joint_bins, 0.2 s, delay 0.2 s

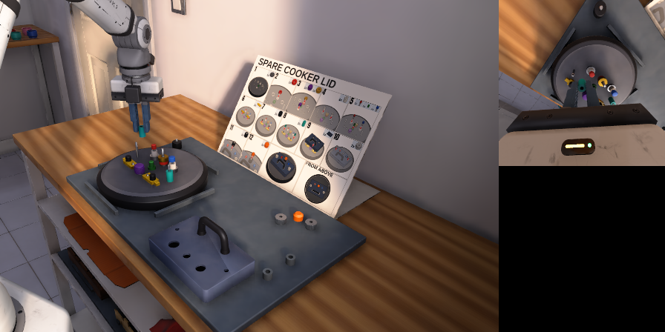R joints -13 32 93 0 55 -11, 615 130 139, 0 0 -100, 40 -91 0, 15. Torso joints 502. Base. Camera -113 -517 557, 79 38 -48, 45 -89 3

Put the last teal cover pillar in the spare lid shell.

127 129 129 129 126 128 1 128 128 128 128
